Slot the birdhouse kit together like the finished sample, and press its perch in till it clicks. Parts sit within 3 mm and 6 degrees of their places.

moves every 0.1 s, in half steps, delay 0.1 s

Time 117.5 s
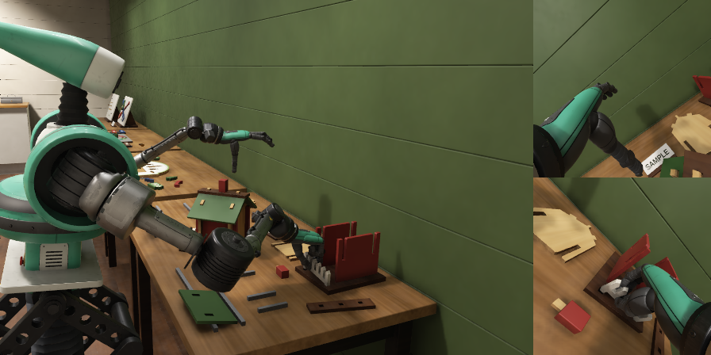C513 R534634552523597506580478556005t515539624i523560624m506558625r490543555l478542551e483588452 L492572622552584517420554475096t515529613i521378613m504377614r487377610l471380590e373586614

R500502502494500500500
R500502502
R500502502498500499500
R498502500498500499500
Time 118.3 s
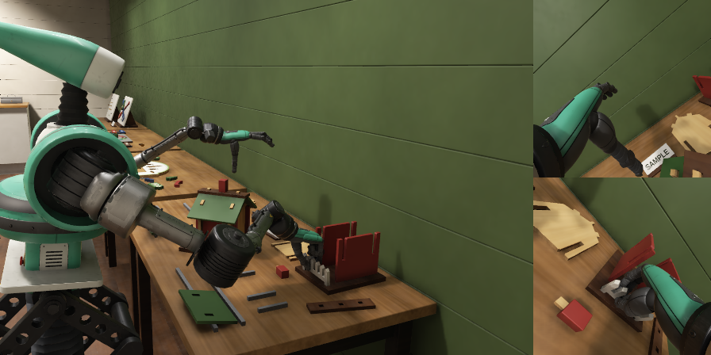C513 R534635553523597500580481557005t515539624i523560624m506558625r490543555l478542551e483587455 L492572622552584517420554475096t515529613i521378613m504377614r487377610l471380590e373586614

R500502502498500499500
R500502502495500497500
R499502502495500497500
R499502502495500497500
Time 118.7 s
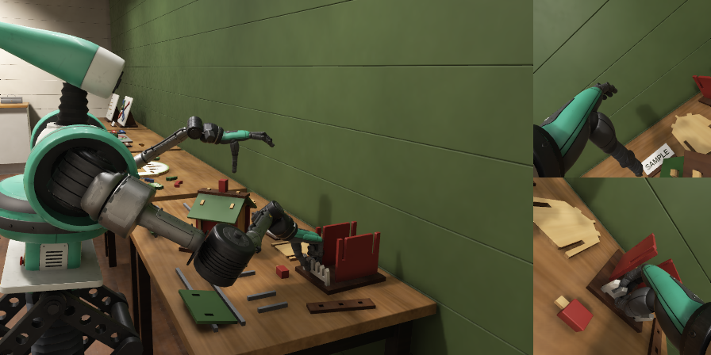C513 R534635553524597498579482558005t515539624i523560624m506558625r490543555l478542551e483587456 L492572622552584517420554475096t515529613i521378613m504377614r487377610l471380590e373586614

hold
R500500500
hold
hold
R500500500
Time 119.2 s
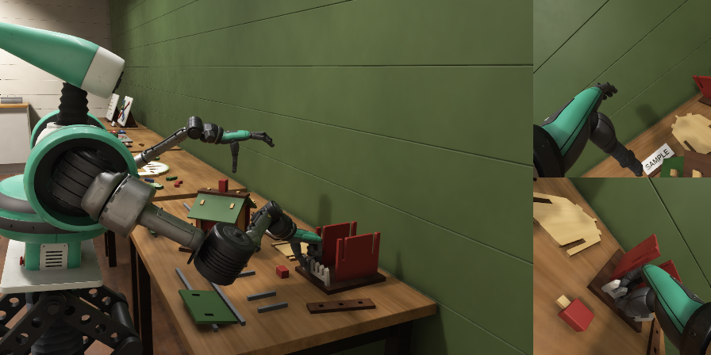C513 R534636553525597496579482558005t515539624i523560624m506558625r490543555l478542551e483587457 L492572622552584517420554475096t515529613i521378613m504377614r487377610l471380590e373586614

hold
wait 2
R500500500497500505500
R502500501497498511500
R502500501498498515500
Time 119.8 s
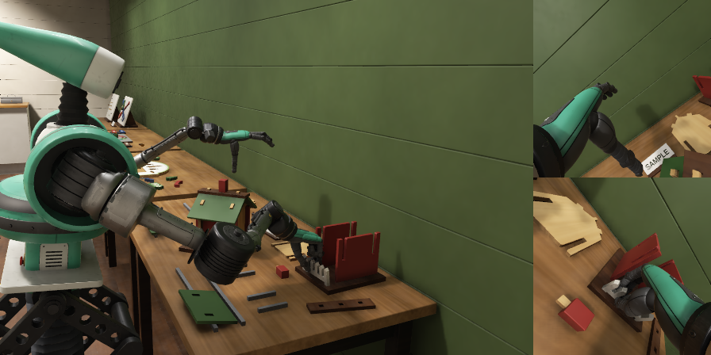C513 R534636553523597495580485558005t515539624i523560624m506558625r490543555l478542551e483587457 L492572622552584517420554475096t515529613i521378613m504377614r487377610l471380590e373586614

R502500501500498515500
R500502500498500509500
R500504500499500504500m500494497
R498504500
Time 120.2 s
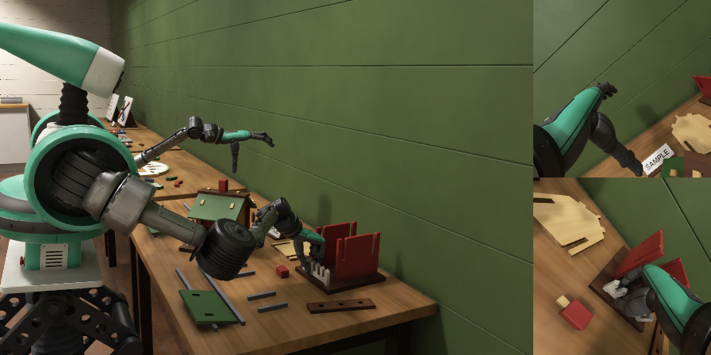C513 R534637553515599493580492559005t515539624i523560624m506558625r490543555l478542551e483586459 L492572622552584517420554475096t515529613i521378613m504377614r487377610l471380590e373586614

hold
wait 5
Rt499508497i500496499m500496499
Rt500499500i500499500m500499500
Ri500501500m500501500
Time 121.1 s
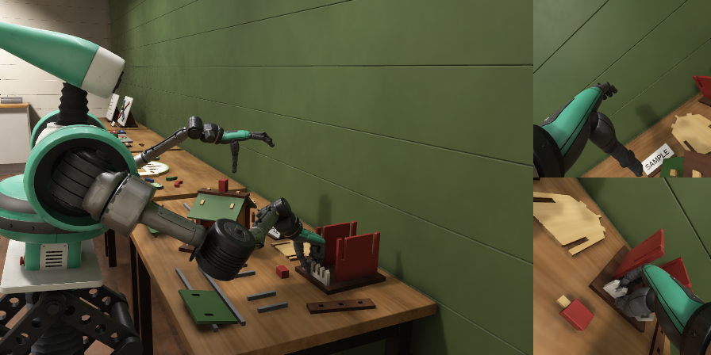C513 R534637553514599494580492559005t515539624i523561625m506559625r490543555l478542551e483586459 L492572622552584517420554475096t515529613i521378613m504377614r487377610l471380590e373586614

Rt500499500i500502500m500502500
Rt500499500i500502500m500503500
Rt500498500i500503500m500503500
Rt500491500i500507500m500506500r500499504l500498503
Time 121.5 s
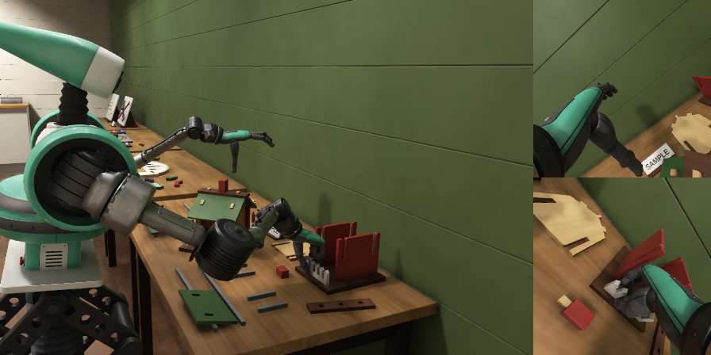C513 R534637553514599494580492559010t515537624i524563625m506561625r490543555l478542551e483586459 L492572623552584517420554475096t515529613i521378613m504377614r487377610l471380590e373586614

Rt500491500i500509500m500504500l500499503
Rr500498507l501498506
Ri500501500r500499504l501499503
Ri500499501r500500502
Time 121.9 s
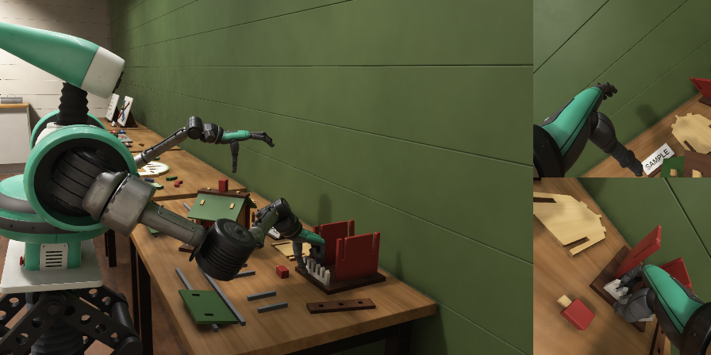C513 R534637553514599494580492559024t515529624i524571625m506566625r490541560l478541554e483586459 L492572622552584517420554475096t515529613i521378613m504377614r487377610l471380590e373586614

Rr500500502l500500502
Ri500498500
Ri500497500r500500502
R500490500i500497500r500500502l500500502
R500474500e507486496
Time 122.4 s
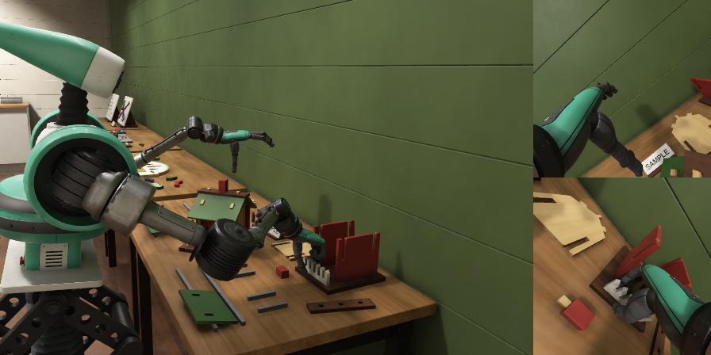C513 R534637553514599494580492559024t515528624i524569625m506566625r490541564l478540558e483586459 L492572623552584517420554475096t515529613i521378613m504377614r487377610l471380590e373586614

R500458498l501500501e511478495
R500444498r500499501l501499501
R504430491
R508418475501500498500
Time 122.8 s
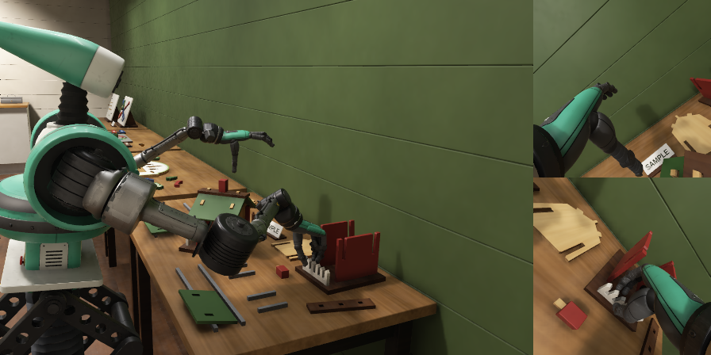C513 R534629553514599494580492559023t515528624i523567626m506566625r490541565l479539559e485582458 L492572623552584517420554475096t515529613i521378613m504377614r487377610l471380590e373586613

R512410458505500495500
R515410445509500494500
R517412438510500491500
R519412437512500491500e506472428
